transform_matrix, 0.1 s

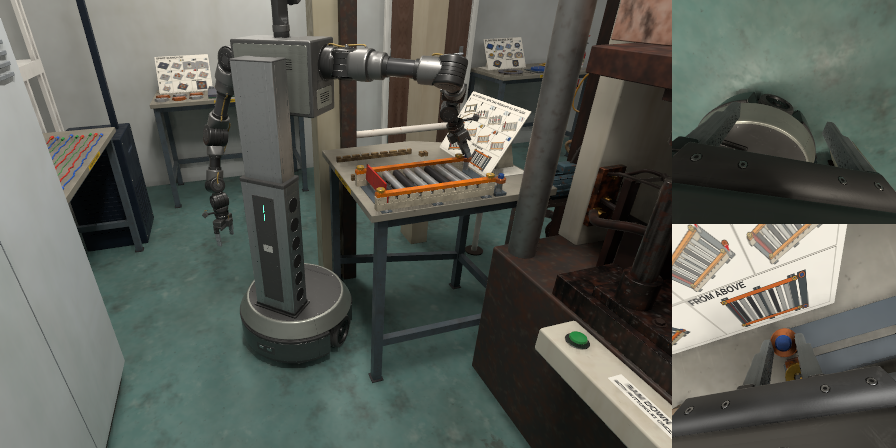R 361 -677 945, 28 -36 -89, -80 -61 -1, 30. L -22 384 470, 0 0 -100, 98 18 0, 110. Base. Camera -1402 -974 1549, 78 41 -48, 45 -89 -2
right matrix: 0.536 -0.795 0.283 0.361 -0.707 -0.606 -0.363 -0.677 0.460 -0.005 -0.888 0.945; gripper: 0.030
left matrix: -0.183 0.983 -0.002 -0.022 0.983 0.183 -0.003 0.384 -0.002 -0.002 -1.000 0.470; gripper: 0.110
base: 0.000 0.000 0.000

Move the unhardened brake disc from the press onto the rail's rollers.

right matrix: 0.537 -0.795 0.283 0.361 -0.707 -0.607 -0.363 -0.677 0.460 -0.005 -0.888 0.958
left matrix: -0.183 0.983 -0.002 -0.022 0.983 0.183 -0.003 0.384 -0.002 -0.002 -1.000 0.471
